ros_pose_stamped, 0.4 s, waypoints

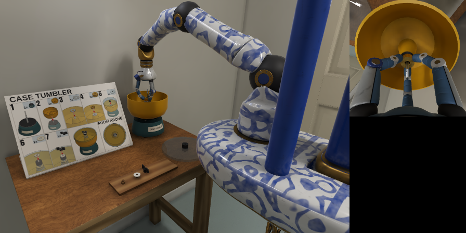R 668 -21 184, 0 -1 -100, 100 -6 0, 24, tips 0 -21 146, 17 9 146, -18 10 145. Base. Camera -223 613 510, 68 -63 -36, -67 -74 3
pose: {position: {x: 0.6675, y: -0.0207, z: 0.1841}, orientation: {x: 0.728, y: 0.686, z: -0.005, w: 0.005}}
gripper: {position: 0.0244}
thumb: {thumb_x: 0.0000, thumb_y: -0.0206, thumb_z: 0.1456}
index: {index_x: 0.0175, index_y: 0.0094, index_z: 0.1456}
middle: {middle_x: -0.0177, middle_y: 0.0098, middle_z: 0.1453}
base: {forward: 0.0000, left: 0.0000, turn_left: 0.000}

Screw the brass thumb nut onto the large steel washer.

pose: {position: {x: 0.6667, y: -0.0202, z: 0.1823}, orientation: {x: 0.962, y: 0.273, z: -0.004, w: 0.006}}
gripper: {position: 0.0091}
thumb: {thumb_x: 0.0000, thumb_y: -0.0076, thumb_z: 0.1398}
index: {index_x: 0.0010, index_y: 0.0004, index_z: 0.1369}
middle: {middle_x: -0.0010, middle_y: -0.0012, middle_z: 0.1356}
base: {forward: -0.0002, left: 0.0001, turn_left: 0.000}
